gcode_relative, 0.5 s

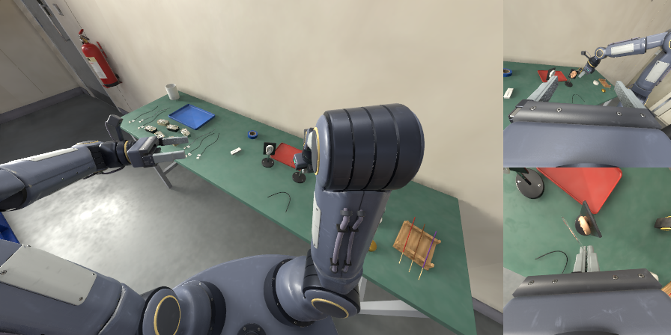R 432 -321 133, 23 -17 -96, -9 -98 16, 2. L 440 111 338, 5 -100 -7, -93 -7 35, 110. Camera 48 -15 675, 63 -13 -77, -20 -98 0

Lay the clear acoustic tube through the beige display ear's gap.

T1 G91 G1 X6.6 Y-21.3 Z-13.3 A0.4 B0.2 C-1.6 S0.3
